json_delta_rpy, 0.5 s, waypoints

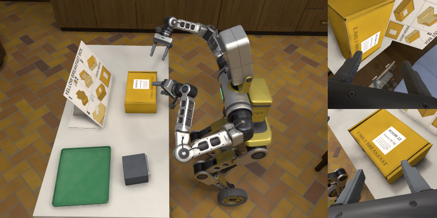R 432 -315 193, 37 65 -66, 87 -50 0, 66. L 431 -52 201, 67 -57 -48, 58 -1 82, 70. Base. Camera 460 991 1287, -4 -64 -77, -100 3 2

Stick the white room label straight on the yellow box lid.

{"right": {"position": {"x": -15.5, "y": -31.7, "z": 14.3}, "rotation": {"roll": -0.4, "pitch": 0.4, "yaw": 0.0}, "grip": 0.63}, "left": {"position": {"x": 0.1, "y": -0.3, "z": -0.3}, "rotation": {"roll": 0.4, "pitch": 0.2, "yaw": 0.1}}, "base": {"forward": 0.1, "left": -0.1, "turn_left": 0.0}}
